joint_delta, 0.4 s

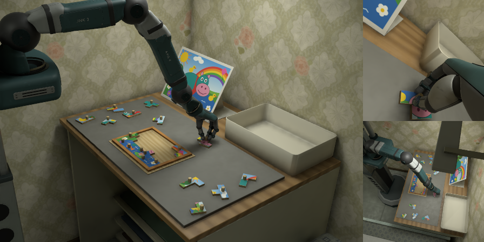R joints 7 76 81 -14 0, 682 -59 38, 0 0 -100, 99 -12 0, 6, tips 16 36 125, 21 58 126, 4 57 126. Torso joints 808. Camera -152 -1271 850, 46 77 -45, 86 -50 2

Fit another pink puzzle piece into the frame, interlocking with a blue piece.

R500501500499500494t500506498i500497499m500499499
